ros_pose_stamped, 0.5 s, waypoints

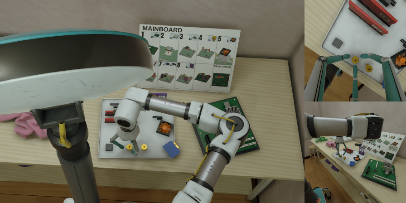R 419 -2 37, 0 0 -100, 26 -97 0, 40, tips 0 -27 199, 23 13 200, -23 13 199. Base. Camera -144 -150 1472, 48 6 -88, 17 -99 3
pose: {position: {x: 0.4187, y: -0.0020, z: 0.0371}, orientation: {x: 0.991, y: 0.130, z: 0.000, w: 0.000}}
gripper: {position: 0.0400}
thumb: {thumb_x: 0.0000, thumb_y: -0.0266, thumb_z: 0.1992}
index: {index_x: 0.0227, index_y: 0.0131, index_z: 0.1996}
middle: {middle_x: -0.0228, middle_y: 0.0133, middle_z: 0.1992}
base: {forward: 0.0000, left: 0.0000, turn_left: 0.000}

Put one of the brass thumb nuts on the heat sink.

pose: {position: {x: 0.4195, y: -0.0021, z: 0.0340}, orientation: {x: 0.991, y: 0.130, z: 0.000, w: 0.000}}
gripper: {position: 0.0325}
thumb: {thumb_x: 0.0000, thumb_y: -0.0226, thumb_z: 0.1992}
index: {index_x: 0.0177, index_y: 0.0101, index_z: 0.1996}
middle: {middle_x: -0.0188, middle_y: 0.0113, middle_z: 0.1992}
base: {forward: 0.0000, left: -0.0001, turn_left: 0.000}
